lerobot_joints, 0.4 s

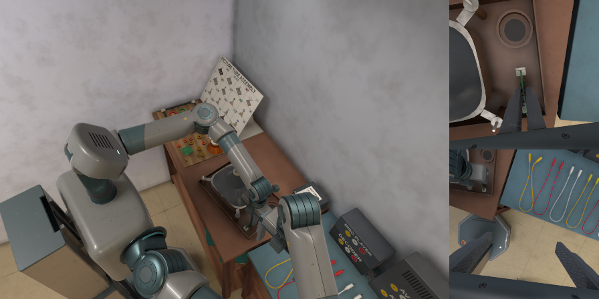R joints 124 76 -81 129 -55 115 -118, 348 -400 379, 0 0 -100, 0 -100 0, 128. L joints 94 -9 -109 87 95 -70 95, 500 -182 45, 0 0 -100, 1 -100 0, 9. Torso joints 632. Base. Camera 54 -508 1144, 42 50 -76, 78 -63 2
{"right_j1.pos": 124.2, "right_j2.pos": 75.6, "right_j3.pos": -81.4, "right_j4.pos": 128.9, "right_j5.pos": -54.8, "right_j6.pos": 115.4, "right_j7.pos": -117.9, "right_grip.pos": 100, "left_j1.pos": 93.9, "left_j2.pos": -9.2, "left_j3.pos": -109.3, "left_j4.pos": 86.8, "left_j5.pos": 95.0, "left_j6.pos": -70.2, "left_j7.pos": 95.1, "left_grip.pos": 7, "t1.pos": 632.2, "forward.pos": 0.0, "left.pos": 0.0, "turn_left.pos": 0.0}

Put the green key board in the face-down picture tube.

{"right_j1.pos": 124.2, "right_j2.pos": 75.6, "right_j3.pos": -81.4, "right_j4.pos": 128.9, "right_j5.pos": -54.8, "right_j6.pos": 115.3, "right_j7.pos": -117.9, "right_grip.pos": 100, "left_j1.pos": 93.7, "left_j2.pos": -9.2, "left_j3.pos": -109.4, "left_j4.pos": 86.7, "left_j5.pos": 94.9, "left_j6.pos": -70.2, "left_j7.pos": 95.0, "left_grip.pos": 19, "t1.pos": 632.2, "forward.pos": 0.1, "left.pos": -0.2, "turn_left.pos": 0.0}
